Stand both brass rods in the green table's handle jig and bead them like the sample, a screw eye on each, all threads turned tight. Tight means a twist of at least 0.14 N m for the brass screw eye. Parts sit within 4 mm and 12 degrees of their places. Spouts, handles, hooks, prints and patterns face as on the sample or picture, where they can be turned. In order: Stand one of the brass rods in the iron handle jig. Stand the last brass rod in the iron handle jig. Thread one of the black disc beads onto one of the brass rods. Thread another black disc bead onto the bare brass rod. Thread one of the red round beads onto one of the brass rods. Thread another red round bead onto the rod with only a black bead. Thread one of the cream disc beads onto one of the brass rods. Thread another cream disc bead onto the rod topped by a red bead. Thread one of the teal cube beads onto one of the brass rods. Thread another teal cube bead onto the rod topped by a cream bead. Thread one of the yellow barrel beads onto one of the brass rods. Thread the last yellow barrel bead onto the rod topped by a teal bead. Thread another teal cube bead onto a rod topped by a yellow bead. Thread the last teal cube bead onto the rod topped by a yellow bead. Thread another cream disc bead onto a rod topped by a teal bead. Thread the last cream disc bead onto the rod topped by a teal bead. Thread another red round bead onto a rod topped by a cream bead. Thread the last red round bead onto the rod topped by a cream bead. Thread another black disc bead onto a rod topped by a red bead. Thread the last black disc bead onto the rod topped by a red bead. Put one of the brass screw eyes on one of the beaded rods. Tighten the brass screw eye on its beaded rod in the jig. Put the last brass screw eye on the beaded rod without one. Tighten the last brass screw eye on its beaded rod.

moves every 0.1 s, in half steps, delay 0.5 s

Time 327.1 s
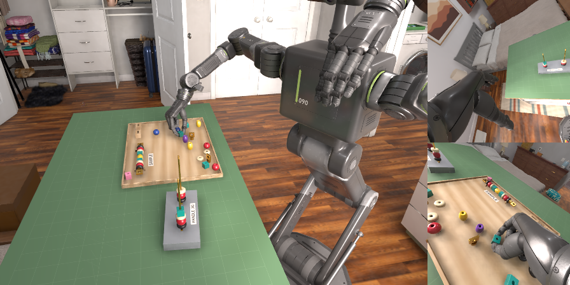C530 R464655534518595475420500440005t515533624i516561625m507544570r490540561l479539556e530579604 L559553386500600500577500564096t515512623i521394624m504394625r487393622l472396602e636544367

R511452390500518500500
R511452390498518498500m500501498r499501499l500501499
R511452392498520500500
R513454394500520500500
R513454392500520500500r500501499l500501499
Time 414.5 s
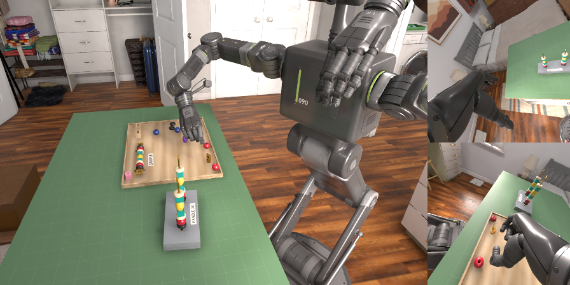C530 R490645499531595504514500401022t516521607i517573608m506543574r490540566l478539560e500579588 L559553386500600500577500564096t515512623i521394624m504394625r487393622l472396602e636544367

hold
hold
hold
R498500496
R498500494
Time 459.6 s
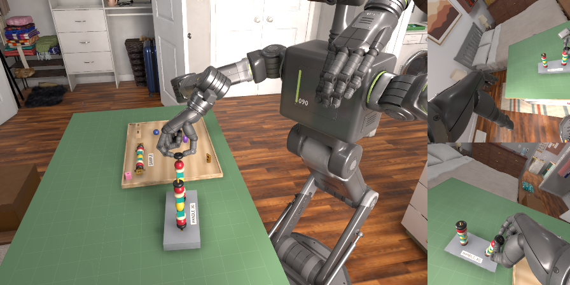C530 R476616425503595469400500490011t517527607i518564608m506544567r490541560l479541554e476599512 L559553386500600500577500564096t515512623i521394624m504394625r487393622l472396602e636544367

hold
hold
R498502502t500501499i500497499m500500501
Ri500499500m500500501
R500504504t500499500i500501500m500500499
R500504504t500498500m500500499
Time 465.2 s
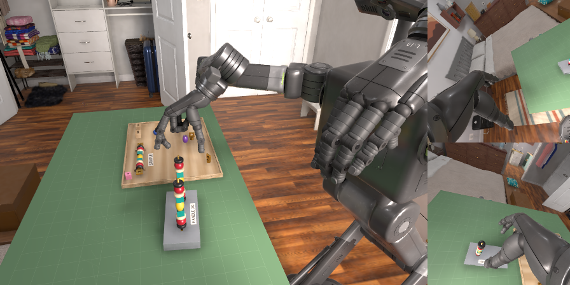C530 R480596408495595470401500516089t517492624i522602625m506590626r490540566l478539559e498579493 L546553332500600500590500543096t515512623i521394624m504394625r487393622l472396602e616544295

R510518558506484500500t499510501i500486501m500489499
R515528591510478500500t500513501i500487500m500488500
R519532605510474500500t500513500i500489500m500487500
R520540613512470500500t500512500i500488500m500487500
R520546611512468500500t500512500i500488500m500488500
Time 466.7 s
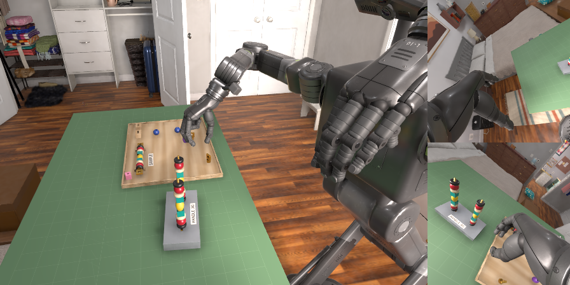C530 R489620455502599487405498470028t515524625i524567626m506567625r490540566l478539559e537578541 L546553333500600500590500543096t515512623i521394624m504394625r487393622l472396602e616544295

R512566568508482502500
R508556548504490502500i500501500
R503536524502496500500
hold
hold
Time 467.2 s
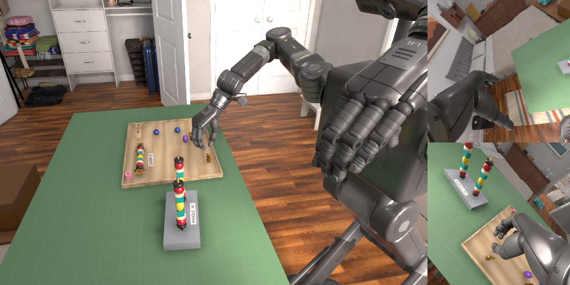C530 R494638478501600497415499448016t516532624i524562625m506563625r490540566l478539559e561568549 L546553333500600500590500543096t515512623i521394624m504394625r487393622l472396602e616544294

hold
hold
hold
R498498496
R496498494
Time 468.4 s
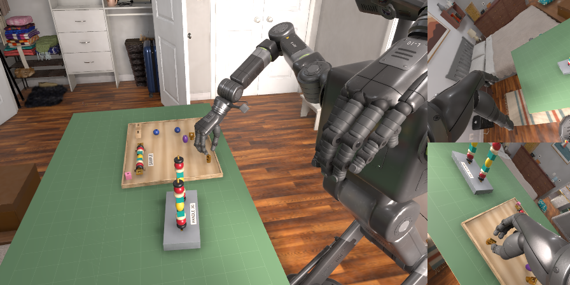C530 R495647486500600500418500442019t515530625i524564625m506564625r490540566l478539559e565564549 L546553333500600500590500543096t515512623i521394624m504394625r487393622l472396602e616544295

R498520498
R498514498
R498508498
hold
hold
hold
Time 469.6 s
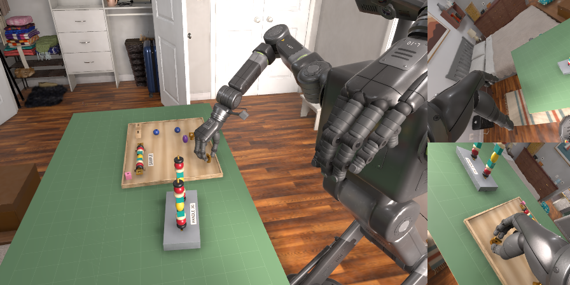C530 R495653485500600500421500439018t515530625i524564625m506564625r490540566l478539559e561566549 L546553333500600500590500543096t515512623i521394624m504394625r487393622l472396602e616544295

Rt500504498i500498499m500499499
Rt501510496i499496498m500497498r500500499l501500499
Rt501516494i498494497m500494496r500500497l501500497
Rt502516494i498493497m500492496
R498488498t502516494i498492497r500500497l501500497
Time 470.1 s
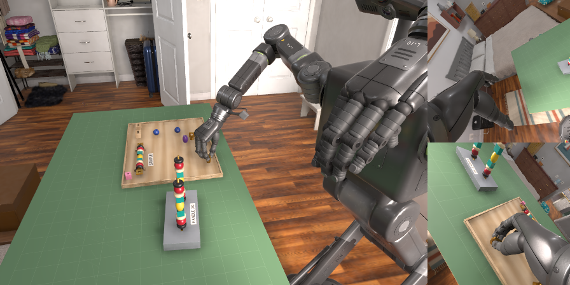C530 R495653485500600500421500439003t515538625i524556626m506556626r490540566l478539559e561566549 L546553333500600500590500543096t515512623i521394624m504394625r487393622l472396602e616544295

R498472498r500500497
R496452492500496500500l501501498e516492501
R489440478500488500500r500500497l500500498e506498500
R479436459500478500500
R468438443500468500500r500501497l500500498
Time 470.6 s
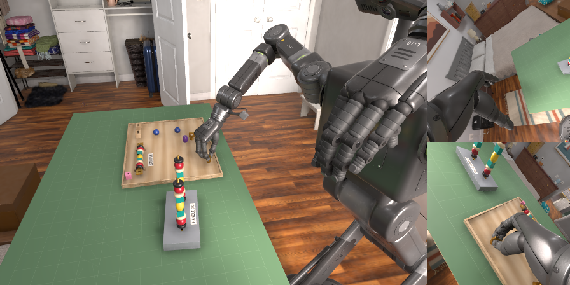C530 R495653485500600500421500439001t515540624i524555625m507555625r490540563l479539556e561566549 L546553333500600500590500543096t515512623i521394624m504394625r487393622l472396602e616544295

R462444431500462500500
R460444427500460500500
R462446427500460500500r499501499l500501499
R462446429500460500500
R462446429500460500500
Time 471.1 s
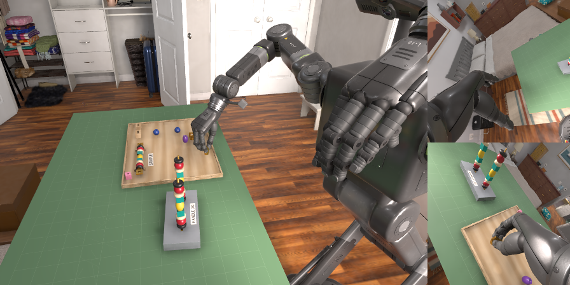C530 R493641481500600500427500432001t515540624i524555625m507555625r490540559l479539553e562566549 L546552333500600500590500543096t515512623i521394624m504394625r487393622l472396602e616544295

R464444429500460500500r500502499l500501499
R464444427500460500500
R462444427500460500500
R462446429500460500500
R462446429500460500500
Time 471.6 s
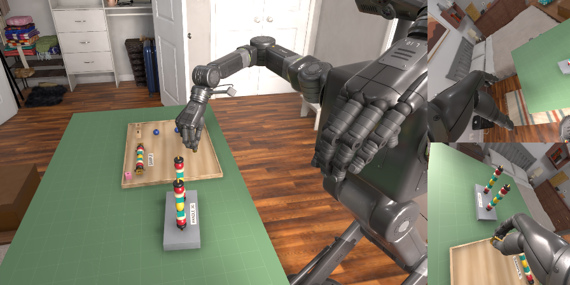C530 R483628464500600500453500412001t515540624i524555625m507555625r490541557l479540552e545574545 L546553333500600500590500543096t515512623i521394624m504394625r487393622l472396602e616544295

R466448429500460500500
R470452425500460500500e427500414
R476460421500460500500
R483468417500460500500
R491478414500462502500
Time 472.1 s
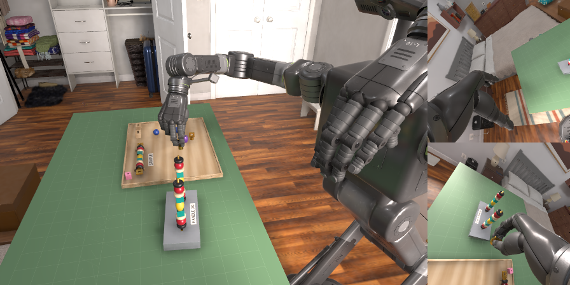C530 R474615447500600500485500401001t515540624i524555625m507555625r490543556l478541551e524584532 L546553333500600500590500543096t515512623i521394624m504394625r487393622l472396602e616544295

R497486412500462502500
R503494410500460502500
R505498406500460500500
R511498406500462500500
R515500412500466500500
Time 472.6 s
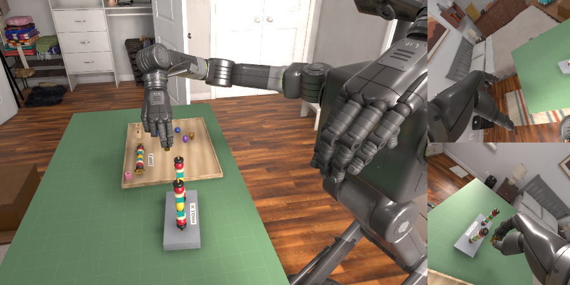C530 R468606428501600500519500402001t515540624i524555625m507555625r490543556l478541551e506584510 L545553333500600500590500543096t515512623i521394624m504394625r487393622l472396602e615544295

R524502427500474502500e488488426
R532504447500484502500
R531502471
R518502489
hold
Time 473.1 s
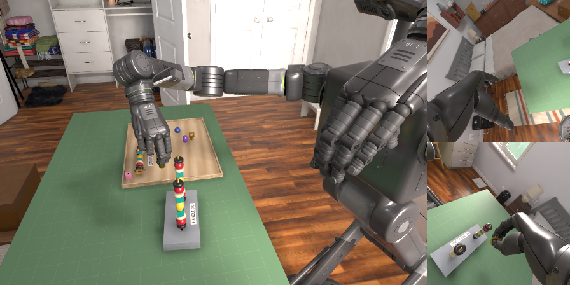C530 R468605406500600500549500413001t515540624i524555625m507555625r490543556l478541551e496584485 L545553332500600500590500543096t515512623i521394624m504394625r487393622l472396602e615544295

hold
hold
hold
L502498502
R504496504
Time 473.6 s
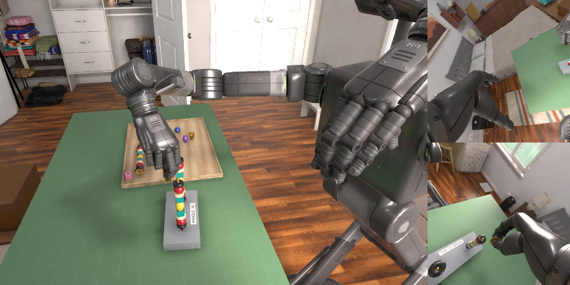C530 R474606396499600501558501418001t515540624i524555625m507555625r490543556l478541551e495583475 L546553332500600500590500543096t515512623i521394624m504394625r487393622l472396602e616544295

R506496508
Rt503515494m498491496
hold
hold
R514500510500504498500m500493497
R525500517500510496500
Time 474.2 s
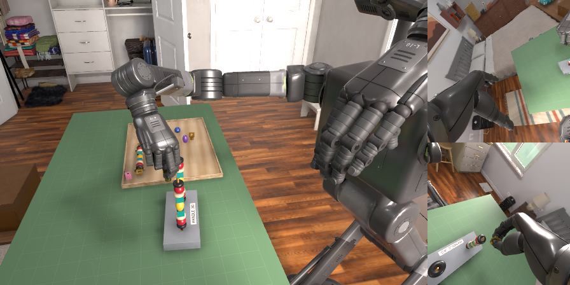C530 R474606396500600500558501418001t515540624i524555625m507555625r490543556l478541551e495583475 L545553332500600500590500543096t515512623i521394624m504394625r487393622l472396602e616544295

R529502519502512496500
R522504515502512496500
R512508508
R504510504
R502512502
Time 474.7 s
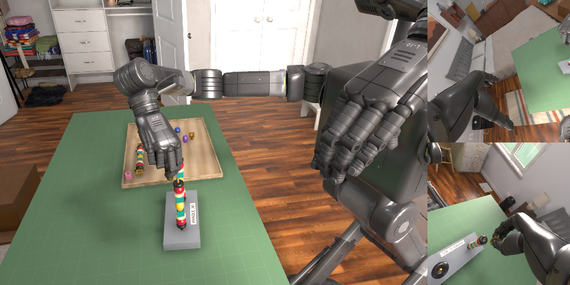C530 R475606397500600501556500417001t516539624i524555626m506555625r490543556l478541551e495583476 L545553332500600500590500543096t515512623i521394624m504394625r487393622l472396602e616544295

R502512502
R502508502
Rt501515495
hold
hold
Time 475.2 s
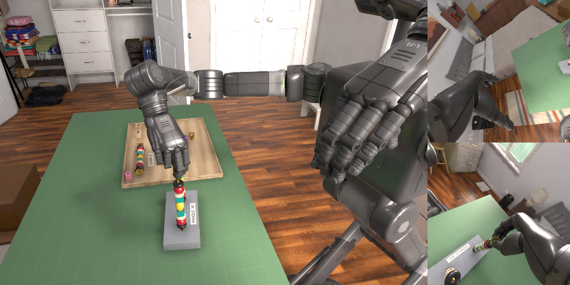C530 R479608400503600501551500414001t516539624i524555626m506555625r490543556l478541551e496585482 L546553332500600500590500543096t515512623i521394624m504394625r487393622l472396602e616544295

R500502502
R500502502500504500500
R500502504500516500500
R498502504500534500500
R498502504500556500500
R500502504502574502500e512492556
R500502504504594502500
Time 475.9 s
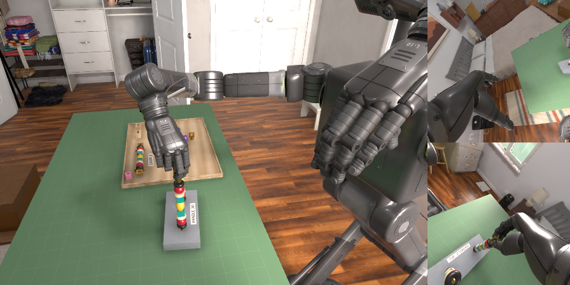C530 R479609400503600501551500414001t516539624i523555625m506554625r490543556l478541551e496587482 L546553332500600500590500543096t515512623i521394624m504394625r487393622l472396602e616544295

R500502502504606502500
R500502502502614500500
R502502500500616502500
R500502500502616502500
R500502500502616502500
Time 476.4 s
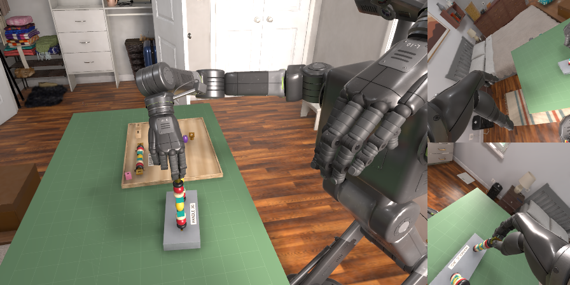C530 R478610400503600501520500402001t515539624i523555625m506555625r490543556l478541551e497586490 L546553332500600500590500543096t515512623i521394624m504394625r487393622l472396602e616544295

R498502500502616502500e482476433
R498502502504616502500
R500502502504616500500e487452408
R502502502504614500500e495424408
R500502502504598502500e502418422 Le500498500
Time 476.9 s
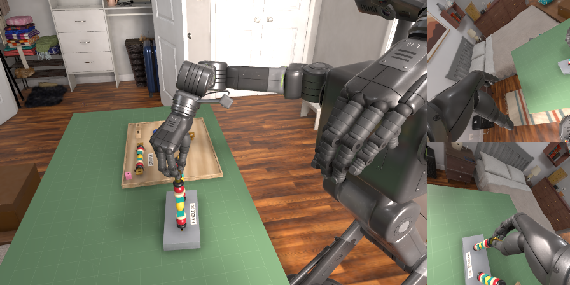C530 R479610400503600501435503424001t515539625i523555625m506555625r490543556l478541551e498582494 L546553333500600500590500543096t515512623i521394624m504394625r487393622l472396602e616544295

R500502504504576502500e506438440
R500500504502544502500
hold
hold
hold
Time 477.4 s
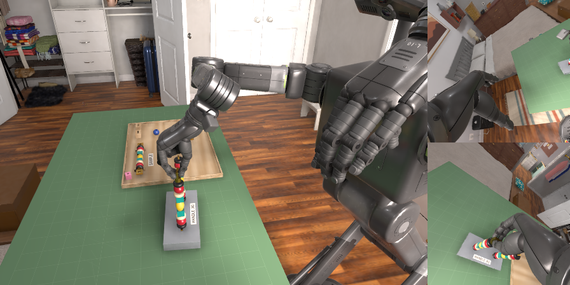C530 R478610400503600500400503508001t515539625i523555625m506554625r490543556l478541551e495572476 L546553332500600500590500543096t515512623i521394624m504394625r487393622l472396602e616544295

hold
R500500502500498500500t501508497i500497499m500497498
R500498502500496500500t501500500i500499500m500499500e502488506
R502496504500490502500t500499500i500501500m500501500e506470510
R502492504498478504500t500499500i499502500m500502500e507462522
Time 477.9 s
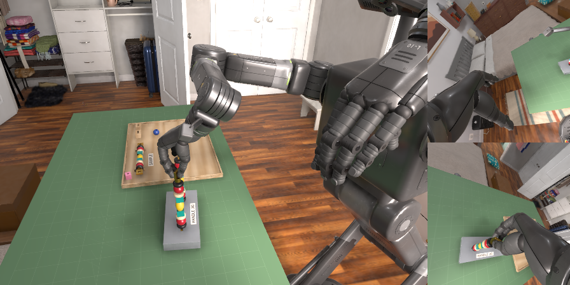C530 R478610400502600500409502542001t515539625i523555625m506555625r490543556l478541551e496564468 L546553332500600500590500543096t515512623i521394624m504394625r487393622l472396602e616543294

R502494502498454504500t500499500i500502500m500503500e509464544
R502494502498428502500t500498500i500503500m500503500
R502498504500404500500t500492500i500508500m500508500r500499504l500500502
R500496504500390498500t500485499i501514499m500512500l500499503
R500498504500382500500t500488499i500511500m500511500r500498507l501498506
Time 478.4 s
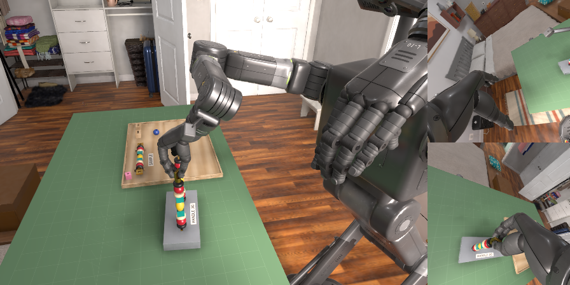C530 R478610400501600501407501538004t515537625i524556626m506556625r490543556l478541551e496562469 L546553332500600500590500543096t515512623i521394624m504394625r487393622l472396602e616543294

R500498502498380500500l500499504
R502498502498388500500t500498500r500500503l500500502
R500498500498394500500r500500502l500500502
R500498500498398500500r500500502
R500500500498400498500
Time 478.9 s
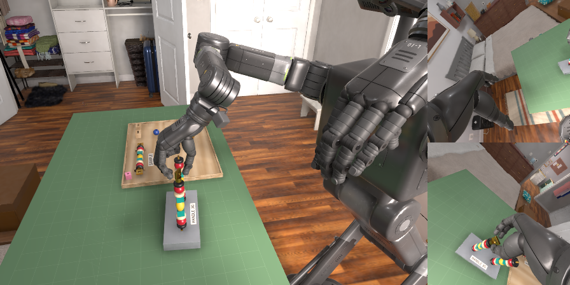C530 R478609400501600501405501469027t515526625i524568625m506567625r490542560l478541553e498560485 L546553332500600500590500543096t515512623i521394624m504394625r487393622l472396602e616543294

R500498502498400498500r500499501l501500501e492518486
R500498502500396500500l501500501
R500498502500392502500
R502500500500384500500
R502500500498380500500e479512405
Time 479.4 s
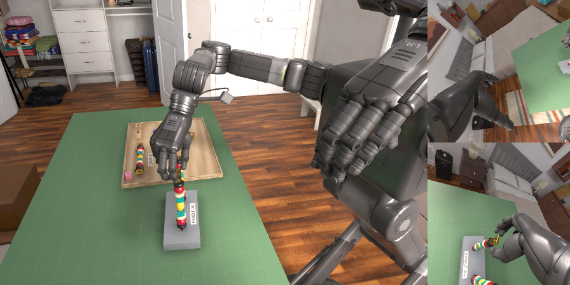C530 R479609400500600501465501406034t515522624i524571626m506571625r490541565l478540558e501568499 L546553332500600500590500543096t515512623i521394624m504394625r487393622l472396602e616543294

R502498500498378500500
R502498502500386500500
R504496502500422500500
R502498502
hold
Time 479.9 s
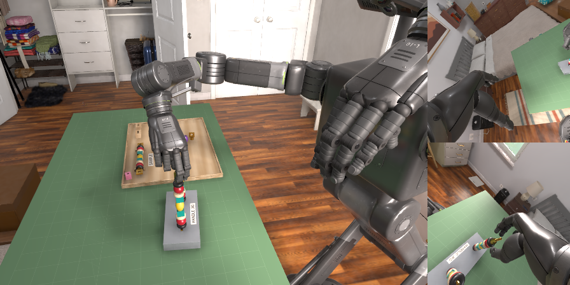C530 R479609400500600501551500414034t515522624i524571626m506571625r490540566l479539559e497573489 L546553333500600500590500543096t515512623i521394624m504394625r487393622l472396602e616543294

hold
hold
hold
hold
R500500500
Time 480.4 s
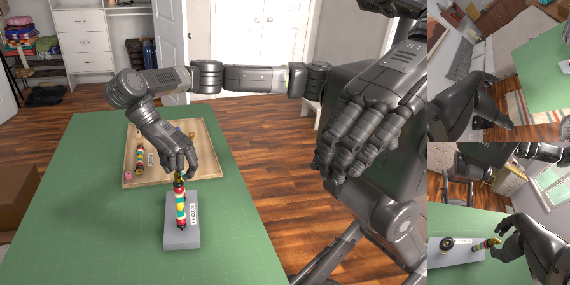C530 R479609400501600499592499461034t515522624i524571626m506571625r490540566l479539559e495574469 L546553332500600500590500543096t515512623i521394624m504394625r487393622l472396602e616543294

hold
hold
hold
Rt500503500i500497500m500497500
Rt500505500i500494500m500495500
